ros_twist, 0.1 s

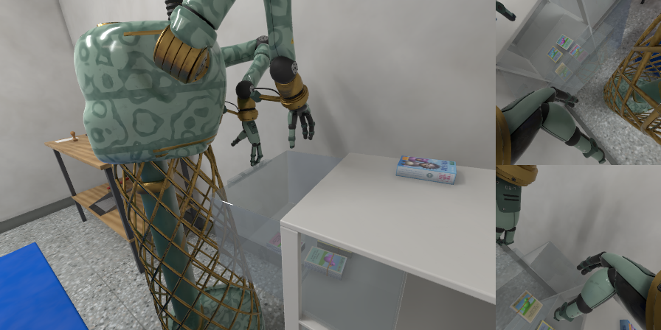R 330 -89 276, 0 0 -100, 71 71 0, 74, tips 13 -4 104, 18 83 105, 3 83 105. L 185 62 208, -40 41 -82, -58 58 57, 81, tips 13 10 103, 18 -89 104, 3 -89 105. Camera 139 -664 446, 7 93 -36, 99 -11 -9

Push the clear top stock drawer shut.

right_twist: {linear: {x: 0.000, y: 0.000, z: 0.000}, angular: {x: 0.00, y: 0.00, z: 0.00}}
right_gripper: {position: 0.074}
right_thumb: {thumb_x: 0.000, thumb_y: 0.000, thumb_z: 0.000}
right_index: {index_x: 0.000, index_y: 0.000, index_z: 0.000}
right_middle: {middle_x: 0.000, middle_y: 0.000, middle_z: 0.000}
left_twist: {linear: {x: 0.000, y: 0.000, z: 0.000}, angular: {x: 0.00, y: 0.00, z: 0.00}}
left_gripper: {position: 0.081}
left_thumb: {thumb_x: 0.000, thumb_y: 0.000, thumb_z: 0.000}
left_index: {index_x: 0.000, index_y: 0.000, index_z: 0.000}
left_middle: {middle_x: 0.000, middle_y: 0.000, middle_z: 0.000}
